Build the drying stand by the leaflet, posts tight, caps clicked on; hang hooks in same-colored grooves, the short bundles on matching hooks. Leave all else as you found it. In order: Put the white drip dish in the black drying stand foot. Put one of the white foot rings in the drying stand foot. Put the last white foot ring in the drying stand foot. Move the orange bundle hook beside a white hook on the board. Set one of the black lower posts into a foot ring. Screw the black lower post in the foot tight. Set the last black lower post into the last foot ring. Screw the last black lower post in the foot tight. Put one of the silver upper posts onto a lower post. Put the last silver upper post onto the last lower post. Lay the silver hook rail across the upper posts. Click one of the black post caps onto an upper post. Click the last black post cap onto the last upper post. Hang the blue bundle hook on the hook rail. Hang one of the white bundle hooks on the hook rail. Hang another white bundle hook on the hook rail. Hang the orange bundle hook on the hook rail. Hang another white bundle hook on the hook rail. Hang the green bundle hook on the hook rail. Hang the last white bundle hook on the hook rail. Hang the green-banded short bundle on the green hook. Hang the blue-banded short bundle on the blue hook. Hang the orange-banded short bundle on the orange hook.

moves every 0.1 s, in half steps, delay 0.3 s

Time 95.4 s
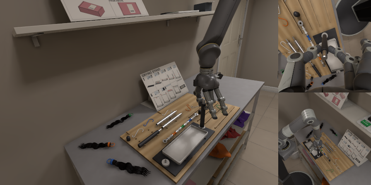C524 R573601416500600500522500403016t500479676i530605671m500519678r470608670e612441410

R500500500500600500500
R500500500500602500500i500497501r500498501
R500500500500604500500r500498501
R500500500500602500500
R500500500500602500500
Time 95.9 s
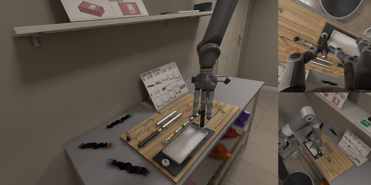C524 R573601416500600500438500421016t500479675i530596676m500519678r470603673e605439406

R500500500500602500500r500498501
R500500500500602500500
R500500500498602500500
R502500500498602500500
R502500500500602500500r500498501
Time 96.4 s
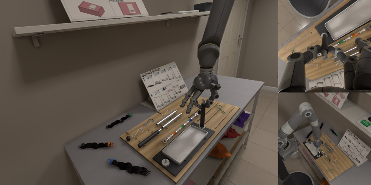C524 R573601416500600500402500519016t500479675i530595676m500519678r470601674e596437401

R500500500500600498500
R500500500500600498500
R502500500500602500500
R502500500500602500500
R502500500500600500500
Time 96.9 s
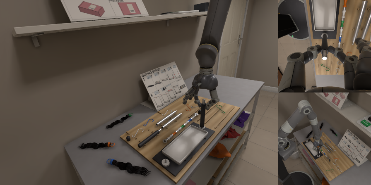C524 R573601416500600500463500593016t500479676i530595676m500519678r470600675e589437397

R502500500500600500500
R502500498500602500500
R500500498500602500500
R500500498500600500500
R502500498500600500500e481502487
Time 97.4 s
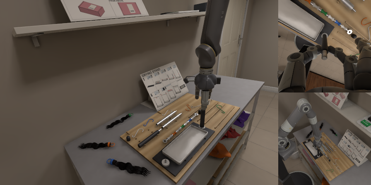C524 R573601416500600500550500587016t500479676i530595676m500518678r470599675e584437393

R502500498500602500500
R500500498500602500500
R500500498500602500500
R500500498500600500500e470504480
R500500500500600500500
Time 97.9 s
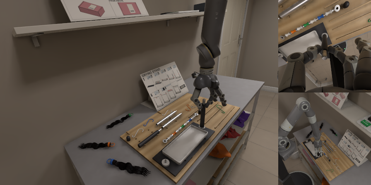C524 R573601416500600500600500496016t500479676i530595676m500518678r470599675e578437389

R500500500500602500500e465508475
R500500498500602498500
R500500500500600498500e460514468
R500500500500600500500
R500500500500596500500
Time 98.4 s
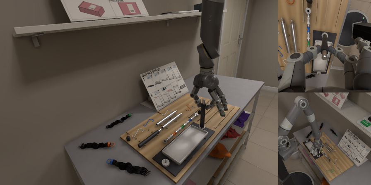C524 R573601416500600500551500414016t500479676i530595676m500518678r470599675e568439382

R500500500500562500500
hold
R500500500500502500500
hold
hold
